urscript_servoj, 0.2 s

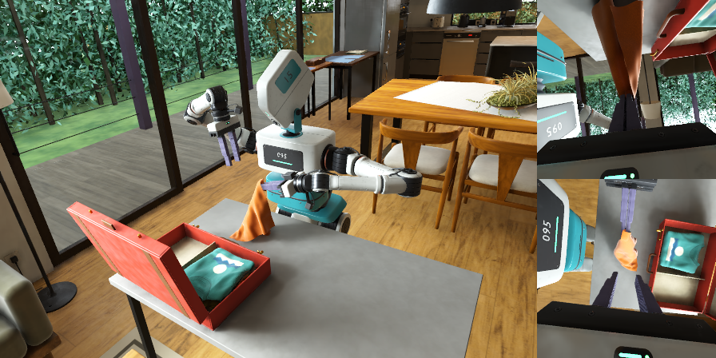R joints 132 30 -85 91 -47 104 -19, 362 -85 1111, 0 17 -98, 100 0 0, 40. L joints 99 72 -91 131 -29 35 -57, 343 37 1018, 4 -96 -28, 100 4 0, 2. Torso joints 227. Base. Camera 1317 820 1672, -71 -55 -45, -58 81 -7
servoj([2.3009, 0.5274, -1.4888, 1.5819, -0.8274, 1.8067, -0.3251]) # right
rq_move(175) # right
servoj([1.7320, 1.2636, -1.5949, 2.2910, -0.5070, 0.6036, -0.9991]) # left
rq_move(251) # left
set_torso([0.227])
set_base([0.000, 0.000, 0.0000])

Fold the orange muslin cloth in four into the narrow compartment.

servoj([2.2671, 0.6281, -1.4647, 1.6359, -0.8192, 1.7730, -0.3578]) # right
servoj([1.8397, 1.2447, -1.5921, 2.2577, -0.5663, 0.6991, -0.8602]) # left
rq_move(249) # left
set_base([0.000, 0.000, 0.0001])
